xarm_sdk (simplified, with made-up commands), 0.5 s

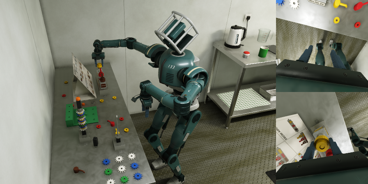R 337 -710 175, -1 -1 -100, -87 49 0, 46. L 343 102 190, 0 0 -100, -25 -97 0, 60. Base. Camera 982 1118 1157, -41 -72 -56, -87 50 0
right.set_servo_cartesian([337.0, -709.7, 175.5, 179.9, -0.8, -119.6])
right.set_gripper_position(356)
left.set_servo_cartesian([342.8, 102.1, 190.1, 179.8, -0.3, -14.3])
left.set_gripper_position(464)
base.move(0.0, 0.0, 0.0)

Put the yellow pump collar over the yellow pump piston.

right.set_servo_cartesian([336.8, -709.7, 170.9, 179.8, -0.9, -119.6])
right.set_gripper_position(295)
